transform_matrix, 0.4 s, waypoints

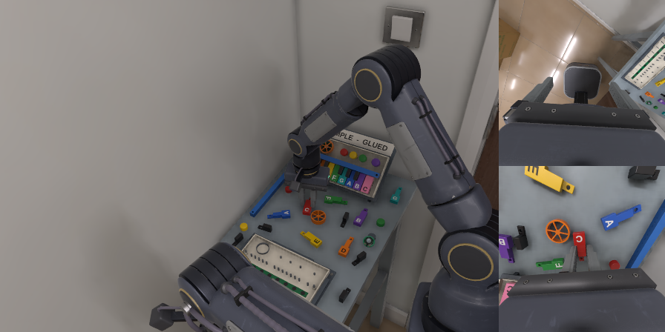R 374 -507 17, 0 1 -100, 98 -19 0, 18. L 444 38 264, 0 0 -100, 0 -100 0, 110. Base. Camera 324 285 901, 18 -71 -68, -98 -13 -12
right matrix: 0.186 0.982 0.000 0.374 0.982 -0.186 0.006 -0.507 0.005 -0.001 -1.000 0.017; gripper: 0.018
left matrix: 1.000 0.000 -0.001 0.444 0.000 -1.000 0.001 0.038 -0.001 -0.001 -1.000 0.264; gripper: 0.110
base: 0.000 0.000 0.000

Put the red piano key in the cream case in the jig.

right matrix: 0.186 0.983 -0.002 0.374 0.983 -0.186 0.002 -0.508 0.001 -0.003 -1.000 0.024; gripper: 0.009
left matrix: 1.000 0.000 0.000 0.444 0.000 -1.000 0.000 0.038 0.000 0.000 -1.000 0.264
